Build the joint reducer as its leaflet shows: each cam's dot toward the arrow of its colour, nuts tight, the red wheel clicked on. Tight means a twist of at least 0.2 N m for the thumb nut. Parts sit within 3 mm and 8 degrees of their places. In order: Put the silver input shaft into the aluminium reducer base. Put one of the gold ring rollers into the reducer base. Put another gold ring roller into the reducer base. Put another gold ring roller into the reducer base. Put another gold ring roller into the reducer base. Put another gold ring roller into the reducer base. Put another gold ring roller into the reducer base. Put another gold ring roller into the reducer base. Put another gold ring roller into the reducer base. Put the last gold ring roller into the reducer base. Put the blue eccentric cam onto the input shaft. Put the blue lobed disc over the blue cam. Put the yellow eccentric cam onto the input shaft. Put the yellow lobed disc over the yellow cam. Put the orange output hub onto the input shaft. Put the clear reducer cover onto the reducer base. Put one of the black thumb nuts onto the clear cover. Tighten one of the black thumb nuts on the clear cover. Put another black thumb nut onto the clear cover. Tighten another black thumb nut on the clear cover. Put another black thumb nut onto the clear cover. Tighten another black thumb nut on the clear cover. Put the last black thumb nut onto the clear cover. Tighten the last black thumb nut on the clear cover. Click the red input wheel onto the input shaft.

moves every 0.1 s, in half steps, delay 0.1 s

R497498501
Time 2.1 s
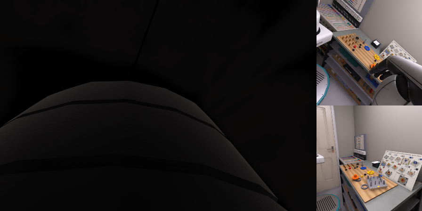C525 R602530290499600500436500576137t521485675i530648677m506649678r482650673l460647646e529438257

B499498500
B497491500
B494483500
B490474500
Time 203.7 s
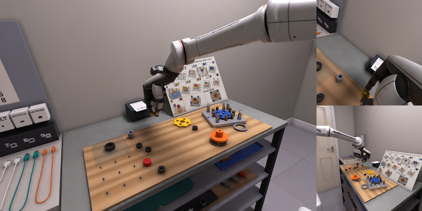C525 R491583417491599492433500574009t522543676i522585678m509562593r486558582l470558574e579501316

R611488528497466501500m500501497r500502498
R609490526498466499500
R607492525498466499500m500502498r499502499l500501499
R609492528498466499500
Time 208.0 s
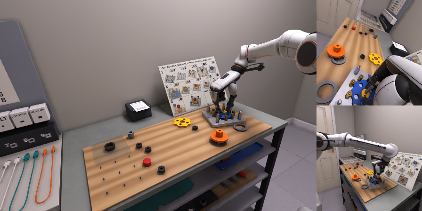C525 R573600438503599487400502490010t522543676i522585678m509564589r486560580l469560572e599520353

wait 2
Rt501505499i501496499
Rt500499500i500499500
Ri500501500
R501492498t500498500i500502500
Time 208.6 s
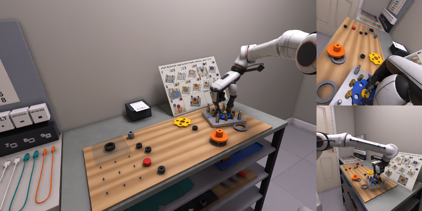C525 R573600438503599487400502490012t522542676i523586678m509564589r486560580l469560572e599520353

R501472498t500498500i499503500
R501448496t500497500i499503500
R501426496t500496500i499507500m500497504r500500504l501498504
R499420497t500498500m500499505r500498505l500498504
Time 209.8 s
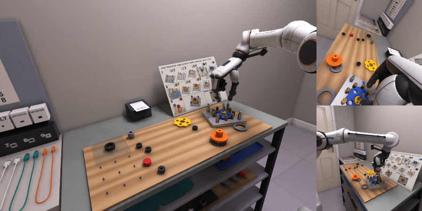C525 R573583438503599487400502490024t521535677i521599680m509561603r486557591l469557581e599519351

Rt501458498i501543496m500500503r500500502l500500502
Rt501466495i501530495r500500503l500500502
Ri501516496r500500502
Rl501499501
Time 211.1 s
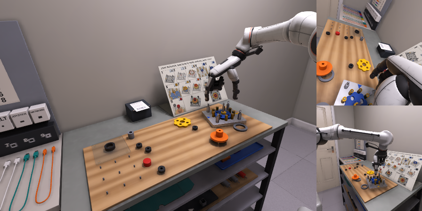C525 R567581436502599487402504519070t522505676i522630678m509561606r486557594l470555584e597510340

R464502489504536499500t500514500i500487500
R464504489507536498500t500511498i500487500
R462506486507536498500t500509494i500488495
R461508486507536498500t500509488i500488487
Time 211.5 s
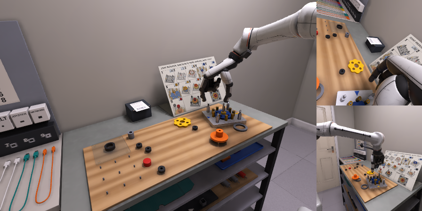C525 R558583434500599489411505545046t522521674i522614677m509561606r486557594l470555584e595504329

R462508488507536498500t500508486i501488480
R460510487507536498500t500504491i502489484
R458512487507536498500t501506489i502490491
R458512487507536498500t502510493i501496498
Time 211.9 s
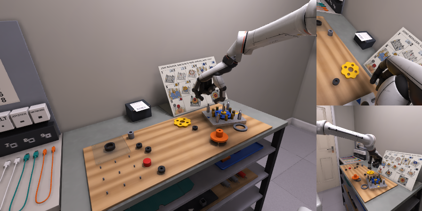C525 R550585432500600492427505568030t522529660i523598657m509561606r486557594l470555584e593500319

R458512487507536498500t501505494i500496499
R459514485509536499500i500497500
R459516485509536499500t500499499
R458514487506534500500i500499500
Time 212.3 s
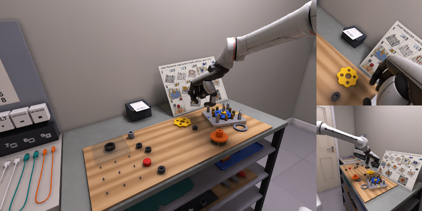C525 R541589430499600496448503586022t523535654i524594656m509561606r486557594l470555584e591498311

R460516487506534500500t501502500
R462516488507532498500t500504500i500498499m500500499r500500499l500500499
R464516489507530498500t501504500i500499500m500501500r499500500l500500501
R464514489507530498500i500498500m500501499r500500499l500501500
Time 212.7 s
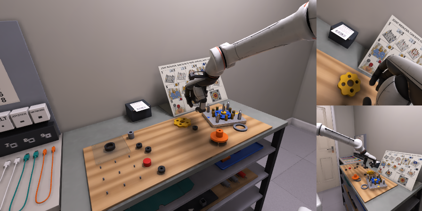C525 R533593428499600500471500596018t524538654i524593656m509561605r486557594l470555584e589497308

R464518489507532498500i500501500m499500500r500500501l500500501
R462520488509534499500i500501500
R464526489507534498500
R466530489506534500500
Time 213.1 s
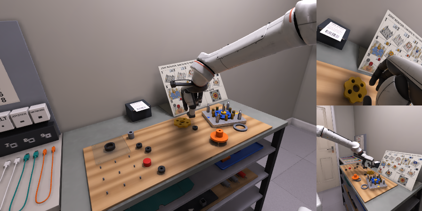C525 R525597426500600505496495600017t524539654i524594656m508562605r486557594l469555585e585498309

R471536493506528500500
R481540494504516499500r500500499
R490534497
hold
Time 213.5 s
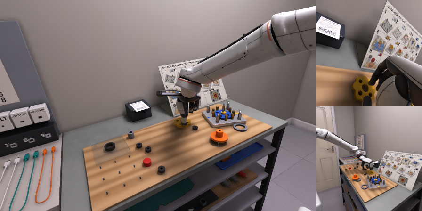C525 R520605425501600508510492599017t524539654i524594656m508561605r486557594l469555585e579500313

hold
hold
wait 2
R503500499
hold
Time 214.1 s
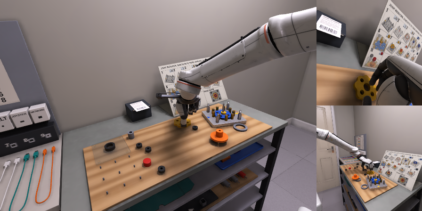C525 R520605425501600508510492599017t524539654i524594656m508561605r486557594l469555585e579500313

R502498501
hold
hold
R503508499
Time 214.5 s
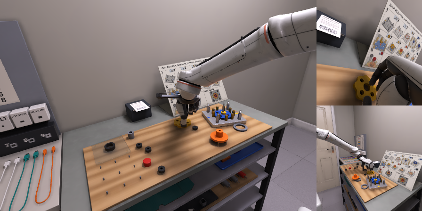C525 R520606426501600508510492599017t524539654i524594656m508561605r486557594l469555585e579500313

R503520499
R503526499
R503522499
R502516501
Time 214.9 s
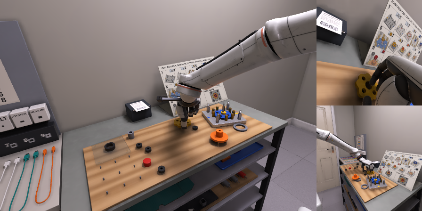C525 R520610425501600508510492599017t524539654i524594656m508561605r486557594l469555585e578501315

R500512500
hold
hold
hold
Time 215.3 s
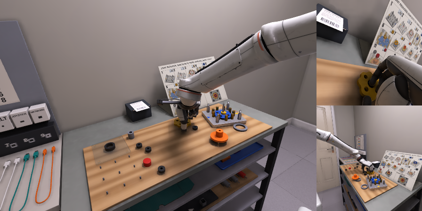C525 R520612426501600508510492599017t524539654i524594656m508561605r486557594l469555585e577501315

R503500499t500505501i500495501
Rt500511501i501490501
Rt500501500i499500500
Rt500502499i500498499m500501499r500501498l501500498
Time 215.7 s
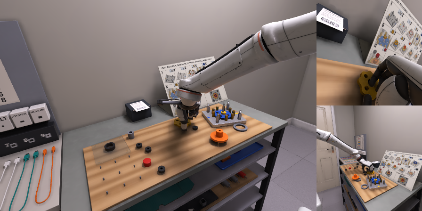C525 R520612426501600508510492599009t524545655i525589658m508561605r486557594l469555585e577501315

Rt501503498i501497497m501500496r500500496l501501496
Rt501505498i501494498m501500495r500500496
Rt500505498m500500495r500500496l501501496
Rt500504499m500500495r500500496l501501496
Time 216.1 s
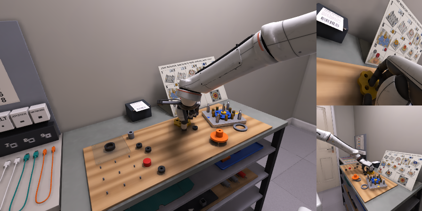C525 R520612426501600508510492599009t525545654i525589656m509562600r486557589l470556581e577501315

Rt500502499i500498499m500500496r500500496
Rm500500496r500501496l500501497
Rt500501499m500501497l500501497
Rr499502498l500501499
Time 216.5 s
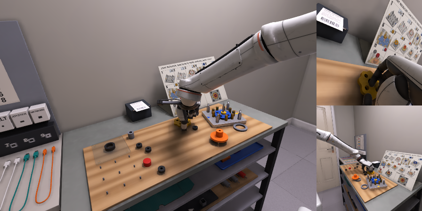C525 R520612426501600508510492599009t525545654i525589656m509562594r486558584l470558576e577501315

Rm500501500
hold
hold
Rt500503500
hold
Rt500503499m500500499l500500499
Ri500497500r500501499
Rt500502499i500498500
Rr500501500l501499500
Rm500500501r500500501
Rl501499501
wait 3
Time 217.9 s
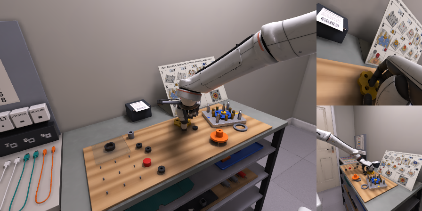C525 R520612426501600508510492599009t524545654i525589656m509563594r486560583l469558575e577501315

Ri500497499m500500499r500500499l500501499
Rt500503499
Rr500501498
Rm500500499
Rl501500499
R501498498
R501488498
R503478499
R503472499
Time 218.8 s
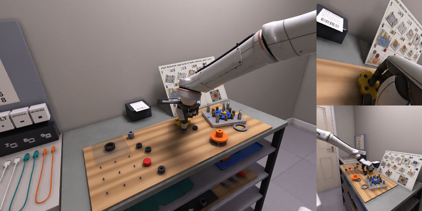C525 R520610426501600508510492599009t524545654i525589657m509563593r486560582l470558575e578501315

R497472497
R478464491t501504499i501497499m500500499
R455458482r499500499
R429462472i501496498l500501499
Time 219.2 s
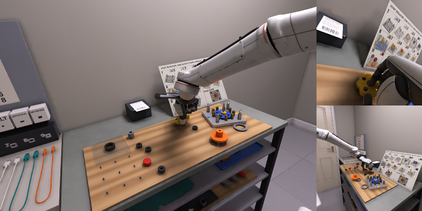C525 R515603424501600508510492599009t525546654i525589657m509563592r486560582l470558575e578500313

R412474466501498498500t500504498i500495498m500501498r500501498
R403482463t500505498r500501498l500501498
R403486461500498500500i501494498m500501498r500501498
R403488461i501494497
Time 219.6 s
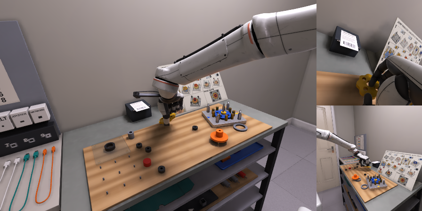C525 R495599416502600509509491599009t525546654i525589657m509564590r486561580l469559573e570503314

R404490464499498502500i501493497m500500499
R404490464t501506498
R405490462499498502500
R405492462499496502500
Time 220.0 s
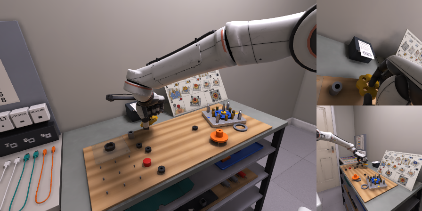C525 R473597408502600509508491599009t525546655i525589657m509564589r486561580l469559572e559508315

R405494462
R403496463
R404496464500498500500
R405498462
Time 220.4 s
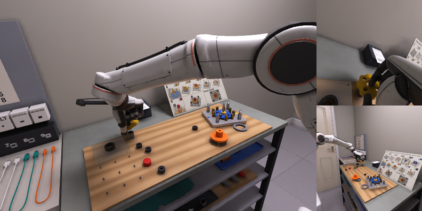C525 R452596400502600509507491599009t525546655i525589657m509564589r486561580l469559572e545516316

R403502461499498502500
R403508463
R410512466501498503500
R422520469501496503500
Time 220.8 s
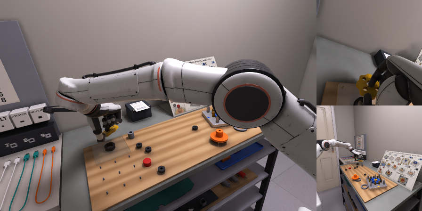C525 R431598392502600509506491599009t525546655i525588657m509564589r486561580l469559572e529532316

R434526475
R457534484
R479536493
R494530500
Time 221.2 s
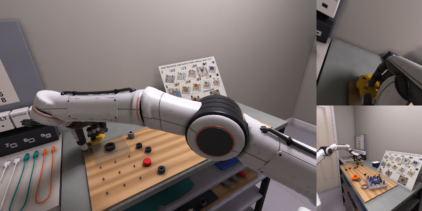C525 R420605388502600509505491599009t525546655i525588657m509564589r486561580l469559572e521545316

R500524500
R502518501
R503516499
hold
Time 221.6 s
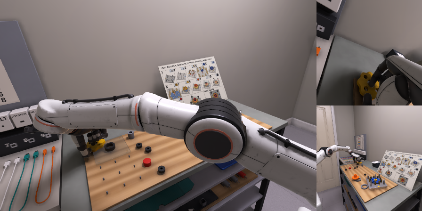C525 R420610388501600510505490599009t525546655i525588657m509564589r486561580l469559572e521545316

hold
hold
R502504501t500503499i501497499
R500502500t500501500i500499500
R500500500t500499500i500501500
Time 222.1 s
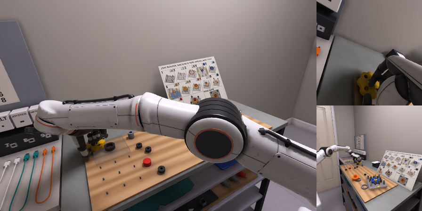C525 R419610388501600510505490599009t525546655i525588657m509564589r486561580l469559572e521545316

R501498498t500498500i500502500
R503486499502502501500t500497500i500503500
R502468501t500496500i499504500
R503446503499500502500m500499505r500499502l501498503
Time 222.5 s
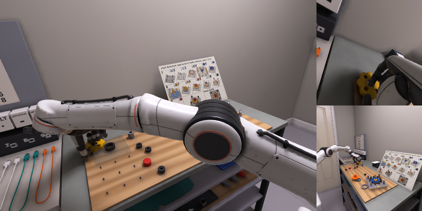C525 R419607388501599510506490599013t525543655i525591657m509564589r486561580l469559572e520546316

R503440503497498503500m500499508r501495505l501497504
R503458503t499499500m500499508r500497509l501497508
R504484501m500500509r500499505l500499505
Ri500499500m500499508r500500504l500499503
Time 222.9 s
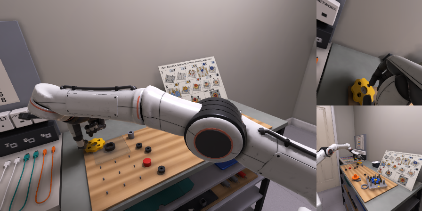C525 R419599388500600509505491599016t524541655i524593657m509563599r486557588l469556579e521545316

Rr500500503l501500502
Rr500499504l501500502
Rm500500502l501500502
R502498501t500499501i499502502
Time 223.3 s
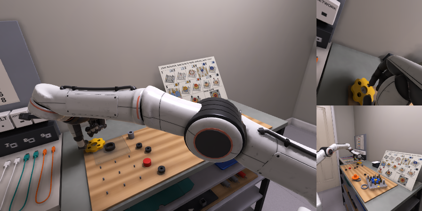C525 R419599388500600509505491599015t524541655i524592657m509562605r486556591l470556582e521545316

Rt500490511i497513513l500500501
Rt499471521i496534521r500500501l500500501
Rt500459520i496547516r500501502l500500502
Rt498458510i501539506
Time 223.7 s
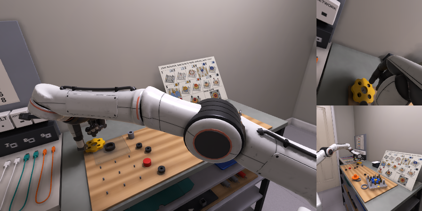C525 R419599389500600509505491599059t524514675i520627678m509562606r486557592l470555583e521545317

Rt498470500i502518499
Ri502507499
hold
hold
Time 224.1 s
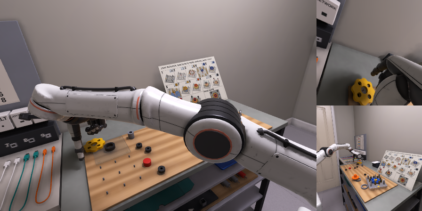C525 R419599389500600509505491599099t522484675i522648676m509562606r486557594l470556584e521545317

hold
R501492517495498509500t500509502i500490502
R500490534491496516500t500515502i500484502
R502502540488496517500t500516501i500484501
R499518529491496514500t500511500i500489500
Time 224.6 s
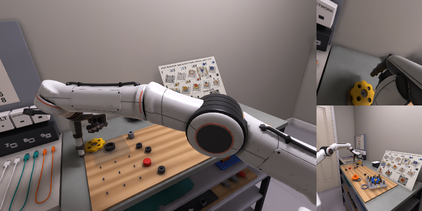C525 R418598393493600505504496600082t522496677i522635678m509562606r486557594l470556584e524542320

R499516516495498509500t500509500i500496500
Rt500505500i500495500
Rt500504500
Rt500501500i500498500m500500499
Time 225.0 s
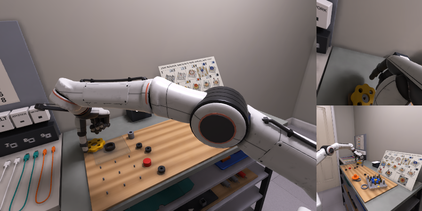C525 R418601396488599501503499600067t522506677i522627678m509562606r486557594l470556584e525541321

Rt500506500i500494500m500500497r500500497l501500498
Rt500499500i500499500m499500500r499500500l501500501
Rt500503500i500495500m500500499r500500499l501500500
Rt499499500i499503500m500500502r500500502l500500502
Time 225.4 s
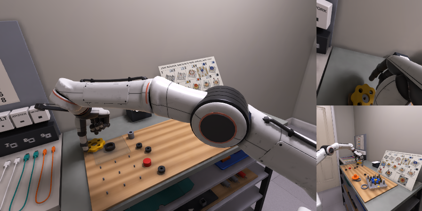C525 R417601396488599501503499600062t522509677i522622678m509562604r486557593l470555584e525541321

hold
Ri500503500
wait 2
R503506499500502500500
R501514498500506500500
R499518497
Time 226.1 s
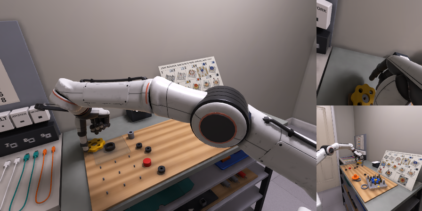C525 R417602396488599501504499600063t521509677i521625678m509562606r486557594l470555585e524542321

R501518498
R503512499
R502506501
R504502501
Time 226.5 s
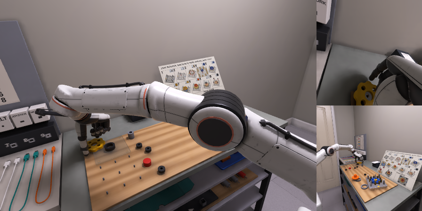C525 R417606395488599501505499600063t521509677i522625678m509562606r486557594l470555585e524543321

hold
hold
R503498499
Rt500501500i500498500
Rt500507500i500493500
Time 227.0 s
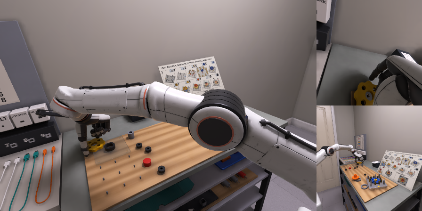C525 R417607395488599501505499600063t521509677i522624678m509562606r486557594l470555585e524543321

Rt500510500i500489500
Rt500510500i500489500
Rt500500499i500499500l500500499
Rt501506500i501493500m500500497r500500497l500500497
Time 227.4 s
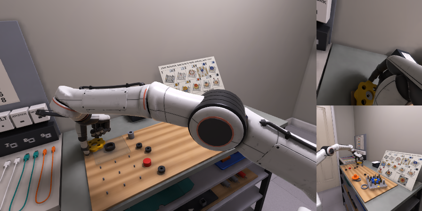C525 R417607395488599501505499600054t521514677i521617678m509562606r486557594l470555585e524543321

Rt501514499i501487499m500499495r500500496l501500496
Rt501518499i501483498r500500496l501501496
R502496501t501521498i501480498m500500495r500500496l501501496
R502484501t501521498m500500495r500500496l501501496
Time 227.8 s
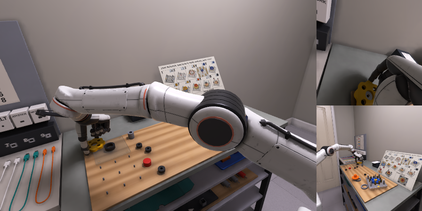C525 R417607395488599501505499600052t522515677i521615678m509561600r486557589l470556580e524543321

R506468502r500500496
R516448503m500500496r500501496l500501497
R531438508500502500500m500500496r499501496l500501497
R558438514500504500500
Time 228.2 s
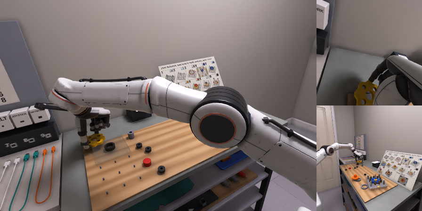C525 R420598396488599502506499600052t522516677i521615678m509561595r486558584l470558576e526539321

R585444522t500520498m500500496r499501496l500501497
R600456527500504500500
R607466527500504500500i502480498m500501497r500502498l500501498
R607476527500504500500
